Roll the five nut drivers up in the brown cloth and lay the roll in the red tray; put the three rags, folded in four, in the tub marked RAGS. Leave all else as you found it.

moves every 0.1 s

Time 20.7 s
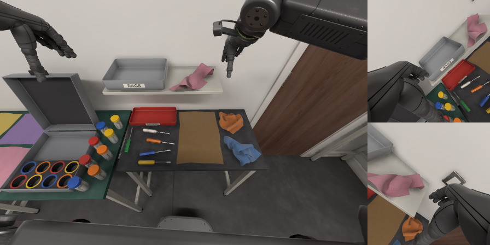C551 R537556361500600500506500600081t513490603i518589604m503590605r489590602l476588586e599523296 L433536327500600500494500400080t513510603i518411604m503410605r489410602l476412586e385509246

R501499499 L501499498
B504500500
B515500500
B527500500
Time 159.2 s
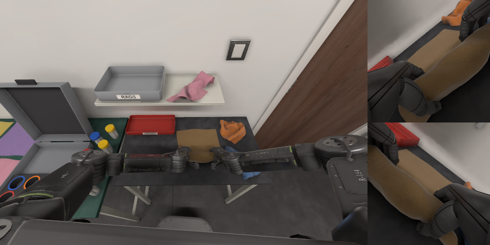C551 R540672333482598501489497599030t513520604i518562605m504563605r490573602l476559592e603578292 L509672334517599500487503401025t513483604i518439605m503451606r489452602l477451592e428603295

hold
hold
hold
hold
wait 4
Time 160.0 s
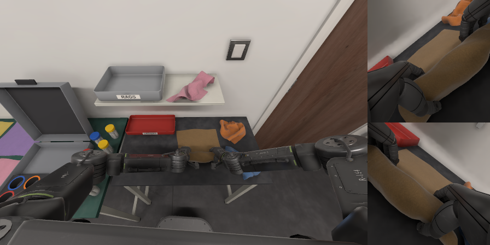C551 R540672333482598501489497599030t513520604i518562605m504563605r490573602l476559592e603578292 L509672334517599500487503401025t513483604i518439605m503451606r489452602l477451592e428603295

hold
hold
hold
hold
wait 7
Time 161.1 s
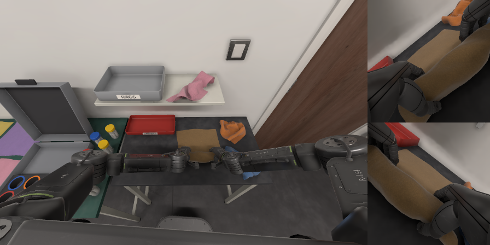C551 R540672333482598501489497599030t513520604i518562605m504563605r490573602l476559592e603578292 L509672334517599500487503401025t513483604i518439605m503451606r489452602l477451592e428603295

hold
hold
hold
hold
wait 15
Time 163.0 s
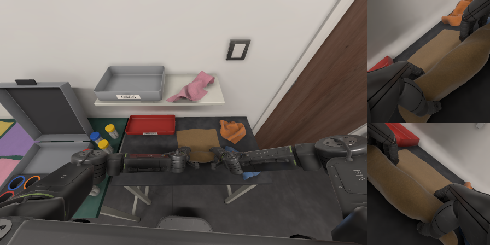C551 R540672333482598501489497599030t513520604i518562605m504563605r490573602l476559592e603578292 L509672334517599500487503401025t513483604i518439605m503451606r489452602l477451592e428603295

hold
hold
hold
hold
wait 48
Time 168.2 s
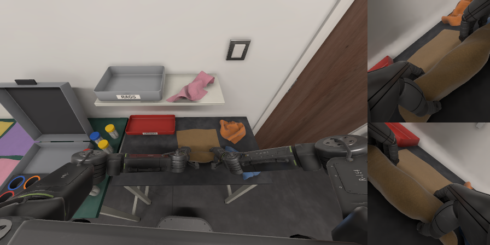C551 R540672333482598501489497599030t513520604i518562605m504563605r490573602l476559592e603578292 L509672334517599500487503401025t513483604i518439605m503451606r489452602l477451592e428603295

R499498498495500500500 L500499498495500500500e501494506
R499497497489500500500t500504500i500498500r500499500e497489508 L500497497489500500500t500497500m500500499r500498500l500498500
R500496497485500500500t500509498i500495499m500498500e496487510 L500496496486500500500t500498500m500494500r500493500l500493500
R500496497484500500500t501515497i500492499m500496500r500498500e496485510 L500495496484500500500t500499500m500489499r500491500l500491500
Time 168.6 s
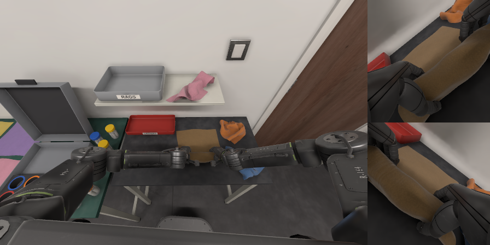C551 R540671332482598490489508599028t513521604i518562605m504562605r490572602l476559592e602575293 L509671333517598490487492401026t513483605i518439605m503450606r489450602l477448592e428601297

R500495497484500500500r500498500e494485511 L499495496484500500500m500489500r500491500l500492500
R499494497485500500500t501511497i500493499m500497500l500499500e492485512 L499495497484500500500i500501501r500493500l500492500
R499494497485500500500t500504499m500498500r500498500l500497500e490486513 L499495496484500500500i500502501m500497500
R499495497484500500500t499500500i500498500e489486513 L500495496485500500500
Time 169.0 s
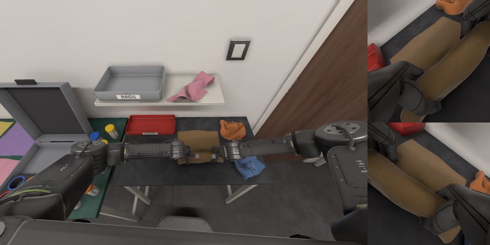C551 R540670331482594472489527596014t513531602i518557605m504558605r490570602l476558592e600570297 L508670331517594471488473405031t513483605i518438606m503439606r489440602l476438592e429597300

R500496497484500500500t500498501e488488512 L500495496485500500500
R499496497484500500500t500497501l501498500e489492510 L500496497484500500500
R499496496484500500500t500497501i500499500e491497507 L500496496484501500500i500503499
R499496496484500500500t500498501i499500500e494504503 L499497496484501500500t500498500
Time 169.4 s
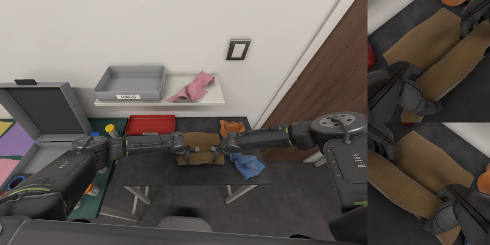C551 R541668329482587453489545589017t513528603i518557605m504558605r490569602l477555592e597567300 L509668329517587453487455412031t513483605i518438606m503439605r489439602l476437592e431595303

R499496496484499500500t500498500i500501500e496508500 L499496496485500500500
R499497496484499500500t500499500 L500497496485500500500
R499497496485500500500t500499500l500499500 L500497496484500500500
R499498496485500500500i500499500 L500498496484500500500i499503500
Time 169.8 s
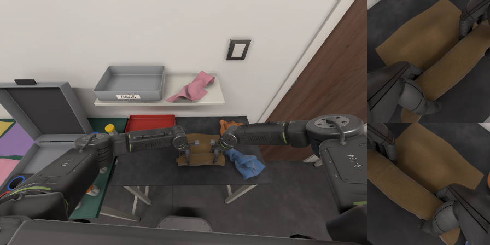C551 R540667328482576437489562578021t513525604i518559605m504558605r490569602l477555592e595570301 L509667328517576437487438422030t513482605i518439605m503439605r489439602l476437592e434594304

R500498496484500500500 L499497496484500500500
R500497496484500500500 L499497496485500500500
R499496497484500501500 L499497496485500500500t499499499i500502499
R499496496486500501500m500501501 L500497496486500500500e517497505
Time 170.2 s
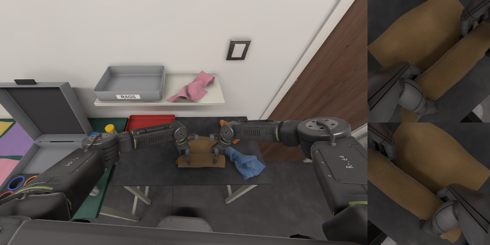C551 R540666327482562423488576564022t513524604i518559605m504558605r490569602l477554592e591574301 L509666326517562423487424436029t513482605i517441605m503439605r489439602l476437592e438595305

R499497497490500500500 L500497497490500500500e513496505
Li501500500
Lt500501501
Li500498501
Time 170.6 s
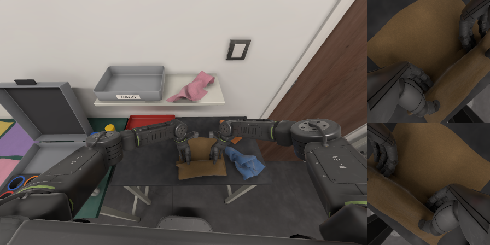C551 R540665326482555418488581557021t513525604i518558605m504559606r490569602l477554592e589575302 L509665326517555418487419443028t512481604i517441605m503439605r489439602l476437592e441594306

Rt500495500i500502500m500501499r500492500l500507500
Rt500494500i500502500 Lt501500500
Rm500501500r500492500l500506500
hold
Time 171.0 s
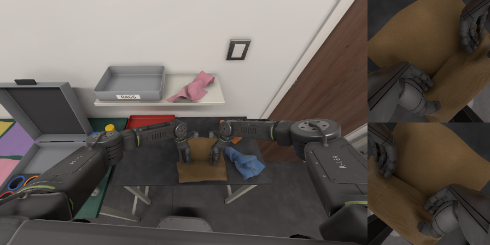C551 R540665326482555418488581557027t513520604i518560605m504560605r490562602l477561592e589575302 L509665326517555418487419443030t513482605i517439606m503439605r489439602l476437592e441594306

hold
R500493506507500500500 L500493506507500500500
R501488512513500500500 L500488512513500500500
R501488516518499499500 L500488516518501501500
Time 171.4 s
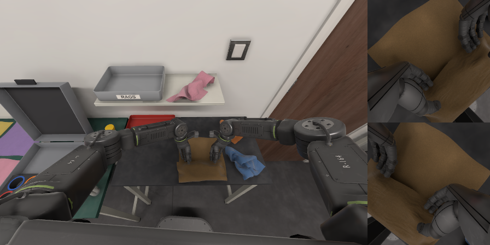C551 R541664328482560422488577563028t513519604i518560605m504560605r490560602l477561592e591573302 L509664328517561422487423437030t513482605i517439606m503439605r489439602l476437592e439593306

R501492516519498498500 L500492516519502502500
R502497515519498497500e503485503 L500497515519503502500
R502499514519497496500e501488503 L499499514519503503500
R503500514519497496500e504491500 L499501513519503503500
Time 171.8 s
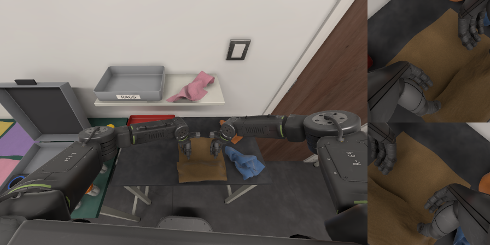C551 R542663335486578438489561579028t513519604i518560605m504560605r490560602l477561592e593568302 L509663334513578438487440421030t513482605i517439606m503439605r489439602l476437592e437590308

R503501513519497496500e506498497 L499502512519503504500
R504503512519497496500e506501496 L498503511519503504500
R504503511519497496500 L498503511520504503500
R504504510519497496500 L498504510520504503500
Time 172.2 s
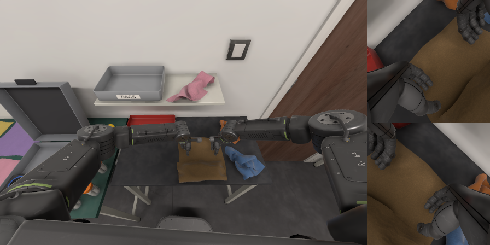C551 R543664340493590458488541590028t513519604i518560605m504560605r490560602l477561592e595567301 L508664340506591458486459410030t513482605i517439606m503439605r489439602l476437592e436589308

R503505509520496496500 L499505509519503503500
R502506507520496496500 L499506508519503504500e502502499
R501506506519497497500 L500506506519503503500
R500507506517498498500 L500507505517502502500
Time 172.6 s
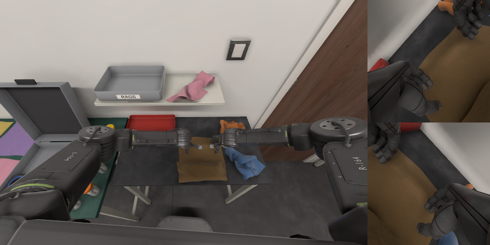C551 R544666344498597477486522596028t513519604i518560605m504560605r490560602l477561592e598571298 L508666343501597478484478404030t513482605i517439606m503439605r489439602l476437592e436590308

R500509505515499499500 L500509504515501501500
R500512504513500499500 L500511504513500500500
R500512502511500500500 L500512503511500500500
R500510501508500500500 L499510500507500500500
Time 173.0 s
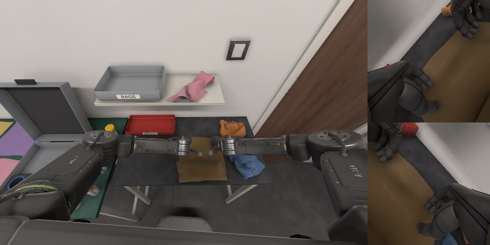C551 R545670347500600495485505599028t513519604i518560605m504560605r490560602l477561592e599578295 L508670346500600496483496402030t513482605i517439606m503439605r489439602l476437592e437594306

R500507500 L499507499
R500504499 L499504499
hold
hold
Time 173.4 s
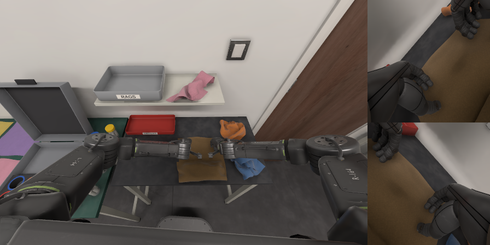C551 R545672347500600500485500599028t513519604i518560605m504560605r490560602l477561592e599581294 L508672347500600500483500402030t513482605i517440606m503439605r489439602l476437592e437595305

hold
Li501500500
Rm499500500
R500500501 L499501501
R500500503 L499501503m500501500
R499500505 L499501505
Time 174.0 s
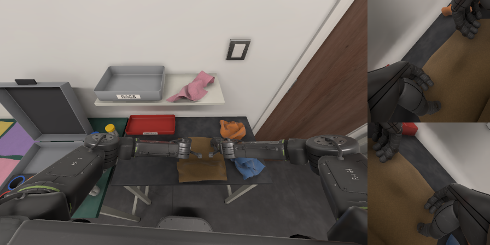C551 R545672348500600500485500599028t513519604i517559605m503559605r490560602l477561592e598581294 L508672348500600500483500402030t513483605i518440605m503440605r489439602l476437592e438595305

R499500506e494497506 L499501506
R499500507 L499501507t499499500i500499500
R499500507 L499501508m500499500
R500500509m501500500 L499500510i500498500
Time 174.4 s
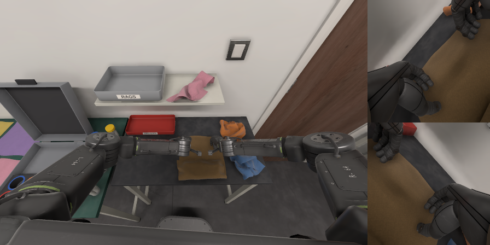C551 R545672351500600500485500599028t513518604i517559605m503559605r490560602l477561592e597580296 L508672350500600500483500402030t512483605i518440605m503440605r489439602l476437592e439595306

R500500510t500501501 L499500511
R499500511 L499500512t500498500
R499500512i501501501 L499500513i499499500
R499500512t500502500 L499500514e507496504
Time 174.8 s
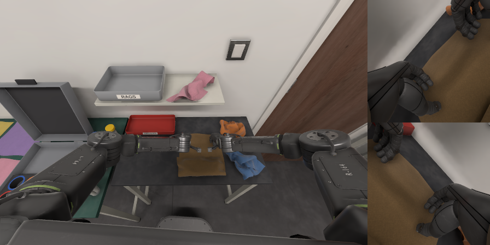C551 R545672355500600500485500599029t513518605i518560606m504559605r490560602l477561592e595580297 L508672355500600500483500402031t512483605i518439605m503440605r489439602l476437592e440594306

R499500513t500503500i500499500 L498500514e507495504
R499500513i499500499 L499500514t500497499i500501500
R499500513 L499500514
R500500513t500502499 L499500514
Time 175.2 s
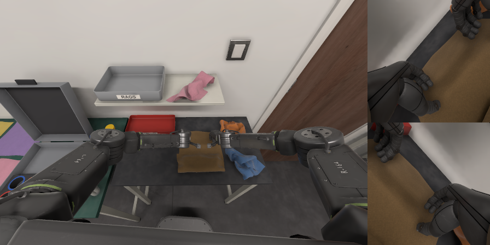C551 R544672360500600500485500599028t513519605i517560605m504559605r490560602l477561592e592579299 L508672360500600500483500402027t513480604i517440605m503440605r489439602l476437592e443593307

R499500513 L499500514t500500501
R499500513 L499500514t500502500i501498500
R499500512 L499500513t500502500
R499500512 L499500512t500501500
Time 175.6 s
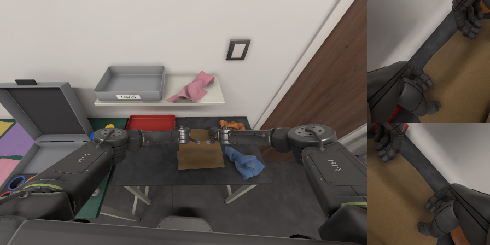C551 R544673364500600500485500599027t513520604i517560605m504559605r490560602l477561592e589579301 L507672365500600500483500402029t512482604i518440605m503440605r489439602l476437592e445592308

R500500511 L499500512i500498501
R499500510 L499500511
R499500509 L499500510
R500500507 L499500508
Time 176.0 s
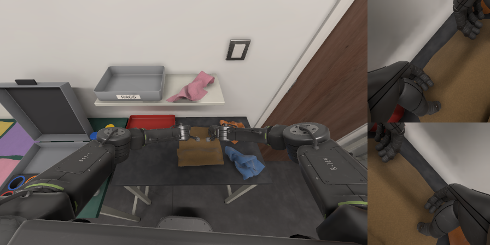C551 R544673368500600500485500599027t513520604i517560605m504559605r490560602l477561592e586579302 L507672369500600500483500402030t512483604i518440605m503440605r489439602l476437592e448592308

R500500506 L499500506
R500500505t499500500 L499500505
R499500504 L500500504
Li499497500
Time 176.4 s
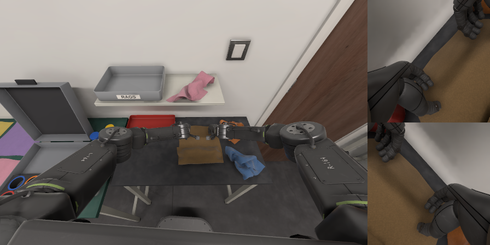C551 R544673370500600500485500599028t512519604i517560605m504559605r490560602l477561592e584579303 L507672371500600500483500402030t512483604i518440605m503439605r489439602l476437592e449592308

L499500501
L499500500
hold
Lt500499500i500498500
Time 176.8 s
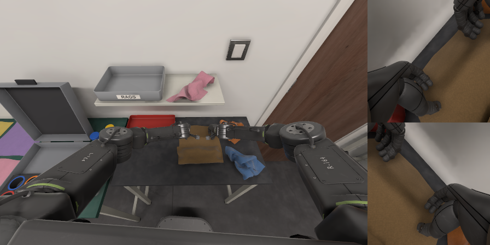C551 R544672370500600500485500599028t512519604i517560605m504559605r490560602l477561592e584579303 L507672371500600500483500402031t513483604i517438605m503439605r489439602l476437592e450592308

hold
R500498499t500498500i500502500m500503500r500503500l500503500 L499499499t500501500i501497500m500498500r500498500l500498500
R500491498e502491503 L499491497
R499483496t500496500i500503500m500503500r500503500l500503500 L499482495t500503500i501497500m500497500r500497500l500497500
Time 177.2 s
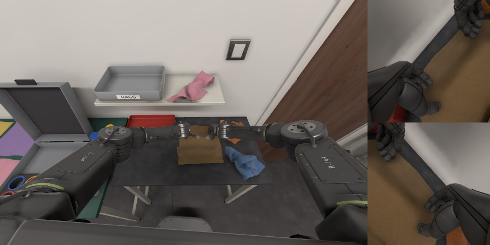C551 R544671370500600500485500599031t512518604i517562605m504562605r490562602l477564592e584578303 L507671371500600500483500402033t512483605i518436605m503438605r489438602l476435592e449591308

R499479493500500501500t500495500i500504500m500504500r500504500l500504500 L500477490502500498500t500504500i500498500m500496500r500496500l500497500e483490506
R499480489500500502500t501497500i500503500m500502500r500502500l500503500 L500478484503499497500t500503500i500499500m500497500r500497500
R498482483499500504500t501494500i500506500m500506500r500506500l500506500 L502481474504498496500t500506500i500496500m500494500r500494500l501495500
R498484478499500505500t500498500i500502500m500502500r500502500l500502500 L504483464505497494500t500503500i500499500m500498500r500498500l501498500
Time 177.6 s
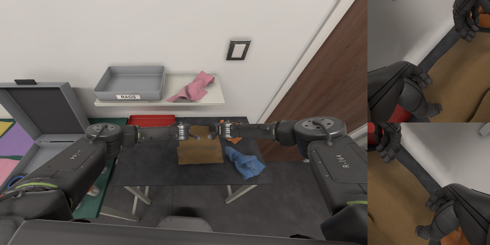C551 R544664366497600500485500599041t513512604i517567605m504566605r490567602l477569592e590573302 L508663364503600504484505401042t512488605i518433605m503433605r489432602l477431592e441589309

R497487474499501506500t500493500i500507500m500507500r500507500l500507500 L505486457506496494500t500507500i500494500m500494500r500493500l500493500
R497490472499501506500t500498500i500502500m500502500r500502500l500502500 L505488455506496493500t500502500i500498500m500498500r500498500l500498500e480510489
R497492473499500506500t500493500i500507500m500507500r500507500l500505499 L503492458506497494500t500507500i500493500m500493500r500493500l500494499e485511489
R498495476499500505500t500498500i500501500m500502500r500502500l500500499 L502497462507498496500t500502500i500498500m500498500r500499500l500499500e489511489
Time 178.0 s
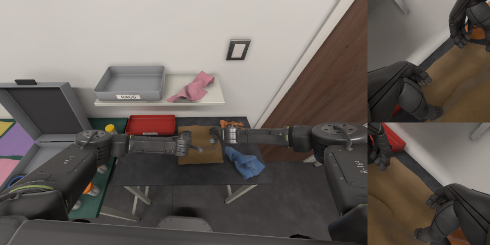C551 R542661357490599499486499599052t513507604i517572605m504572605r490572602l477572593e598573297 L509659350511599513489514402053t512493605i518428605m503427605r489427602l477425592e433592306

R499497479t500493500i500506500m500507500r500507500l500506498 L500501465507499498500t500507500i500493500m500493500r500494500l500495499
R499498482t500498500i500501500m500502500r500502500l500504499 L500503467507500499500t500503500i500498500m500498500r500498500l500498499
R499498484t500493500i500507500m500507500r500507500l500506498 L500504470507500500500t500508500i500493500m500493500r500492500l500494498
R500498485t500498500i500502500m500502500r500502500 L500506472508500500500t500503500i500497500m500497500r500497500l500496499
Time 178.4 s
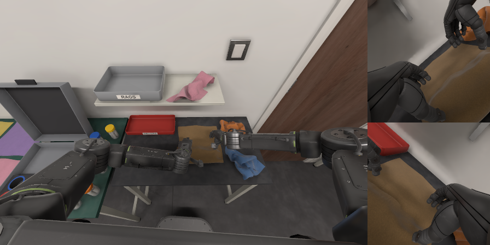C551 R542660351488599499486499599063t512502605i517577605m504577605r490578602l477576591e602573294 L510660339512597522490523403065t512500605i518422606m503422605r489421602l477422591e431597301

R500499485t500493500i500507500m500507500r500507500l499507497 L499507478508500500500t500507500i500492500m500492500r500492500l500494497
R500500485t500497500i500502500m500502500r500502500l499505498 L499508484507500500500t501510499i500490499m500489500r500492500l500493497e503509493
R500500485t500493500i500507500m500507500r500507500l500506497 L499509491505500500500t501510498i500490498m500490499r500491499l500492496
R500500486t500497500i500503500m500502500r500502500l499505498e504499497 L500511496r500493499l499493496
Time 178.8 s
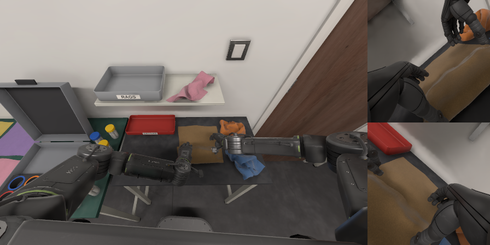C551 R542660346488599499486500599075t512495605i517583605m504583605r490584602l477580590e605574292 L509663334512595529490531405080t513510603i518411604m503411605r489412602l477414587e431601298

R500500486t500493499i500506500m500507500r500507500l500506497 L500513499
R500501486t500490496i500510496m500511497r500511497l499511493 L500514499m500499500
Rt500489496i500510496m500512497r500511496 L499510499
R500500494t500492496 L499505499
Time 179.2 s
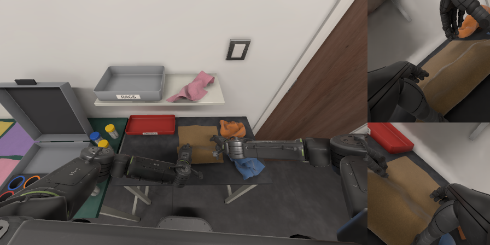C551 R543660342488599499486500599081t512485601i518593602m504594603r490594600l477588585e606574290 L510668334512595530490531405080t513511603i518412605m503410605r489409602l477414587e432603297

hold
Ri500501499l500502498
hold
hold
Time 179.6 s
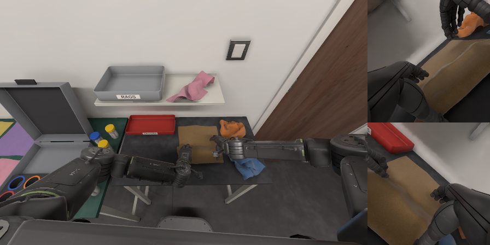C551 R543660341488599499486500599081t512483600i518595601m504596602r490596599l478588585e607574290 L510668334512595530490531405080t513511603i518412605m503410605r489409602l477413586e432603297

Rt500501500
Rl499503498
hold
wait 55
L499500502
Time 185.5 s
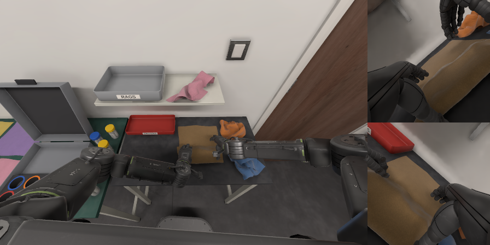C551 R543660341488599499486500599081t512484600i518595601m504596602r490596599l477589585e607574290 L510668334512595530490531405080t513512603i518411604m503410605r489409602l476412586e432603297

L499501504
L499501506
L499500506
L500498506
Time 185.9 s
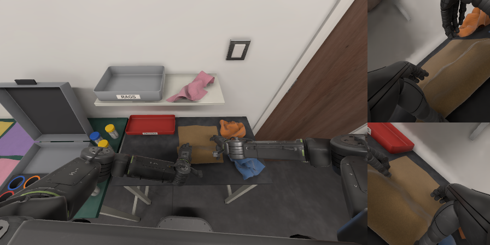C551 R543660341488599499486500599081t512484600i518595601m504596602r490596599l477589585e607574290 L509668336512595530490531405080t513512603i518411604m503410605r489409602l476412586e433603297

L500496506
L500495506
L499495507
L499494507
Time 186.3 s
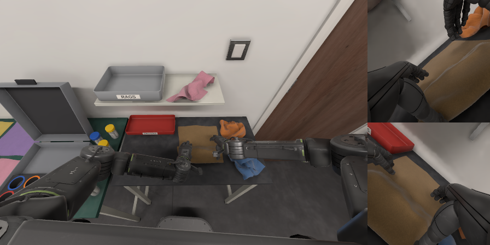C551 R543660341488599499486500599081t512484600i518595601m504596602r490596599l477589585e607574290 L510667339512595529490531405080t513512603i518411604m503410605r489409602l476412586e433602298

L499494506e501494506
L499494506
L499494507
L499494508
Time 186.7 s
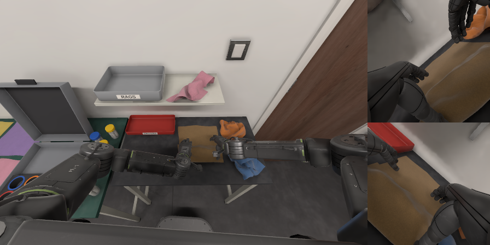C551 R543660341488599499486500599081t512484600i518595601m504596602r490596599l477589585e607574290 L510665341512595530490531405080t513512603i518411604m503410605r489409602l476412586e433600300

L499495507
L499496507
L499497507
L500497508
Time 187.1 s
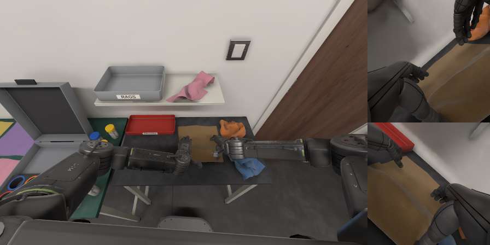C551 R543660341488599499486500599081t512484600i518595601m504596602r490596599l477589585e607574290 L509664344512595529490531405080t513512603i518411604m503410605r489409602l476412586e433599301

L500496507
L499494505
L499492502
hold
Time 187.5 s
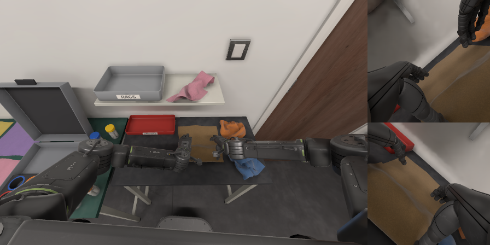C551 R543660341488599498486500599081t512484600i518595601m504596602r490596599l477589585e607574290 L509662347512595530490531405080t513512603i518411604m503410605r489409602l476412586e432598301

hold
hold
hold
R494504498t500499499i500501500m500500499r500501500 L501501495495500500500t500503499i500496498m500497499r500497499l500498498
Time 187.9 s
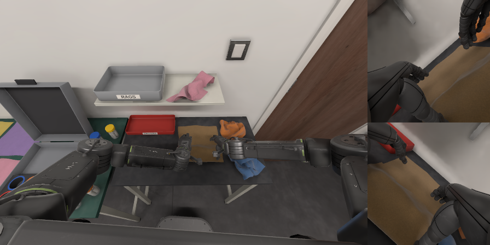C551 R543660341488599499486500599081t512484600i518595601m504596602r490596599l477589585e607574290 L509661347512595530490531405080t513512603i518411604m503410605r489409602l476412586e432598301

R490508496501500500500m500501499l500503498 L503502491490500500500l500497498
R489511496 L503504489487500500500t500505497i500493496m500495497r500495497l500494496
R493512496502500500500t500499500l500503498 L502506490486500500500t500501499i500496498m500499499r500499499l499495497e502494505
R496513498l499503498 L501509492487500500500t500502498i500493496m500497498r500497498l500497498e502494505
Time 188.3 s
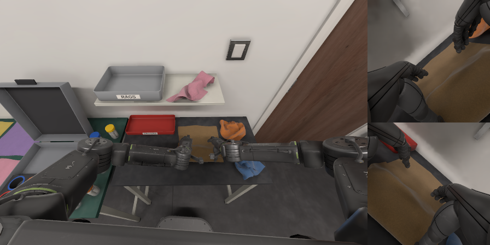C551 R540664340488599500486499599081t512483599i518596601m504597601r489597599l477592583e604578290 L510663343512598516490517402080t513516601i518409603m503405603r489405600l476408583e433597302

R499513498 L500511493488500500500t501500500i500496498m501500500r501500500
R499512499 L499512494490500500500t500502499i500493496m500498499r500498499l500498499
R499510499500500500500 L499511496492500499500
R499509499 L499510498495500499500
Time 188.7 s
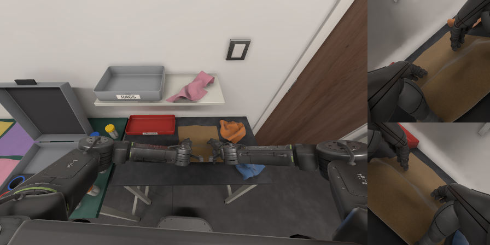C551 R539668340488599500486498599081t512482600i518596601m504597601r489597599l476594581e603581290 L510668341512599503490504401080t513517600i518406602m503404602r489404599l476407582e433596303

R500508499 L499510499
R500506499 L500508499499500500500
R500505499 L500507499
R499505499 L500506499
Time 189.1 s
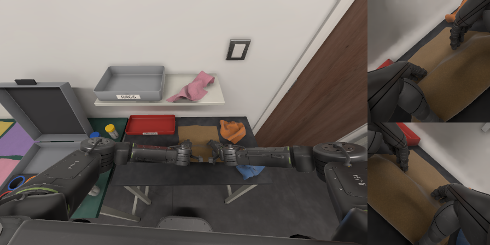C551 R540671340488599500486498599081t512482600i518596601m504597601r489597599l476594581e602583289 L511671341512599501490502400080t513517600i518405602m503404602r489403599l476407582e435598302

R499504499 L499505499
R499502499
hold
hold
R500499498t500502501i500499501m500499500r500498501l500498501 Lt500498501i500500499m500502501r500502501l500501500
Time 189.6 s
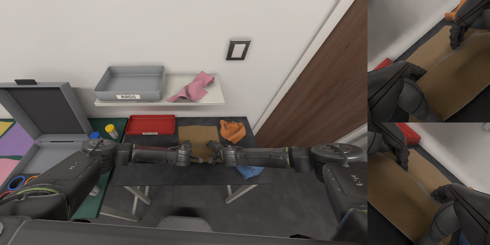C551 R539672340488599500486498599081t512482600i518596601m504597601r489597599l476594581e602584289 L510672341512599501490502400080t513517600i518405602m503404602r489403599l476407582e435598302

R500499496t500504502i500496502m500497502r500496502l500497502 L500499498t500497502i500503501m500503502r500503502l500503502
Rt500505501i500497501m500499500r500493503l500494504 L500499497t500497501i500507503m500501500r500507503l500506504
R499498496t500510503i500494502m500497501r500494503 L499499496t500491502i500509503m500502500r500509503l500505503
Rt500503502i500497502m500496502r500498501l500498502 L499498496t500496502i501500500m500504502r500503501l499500500
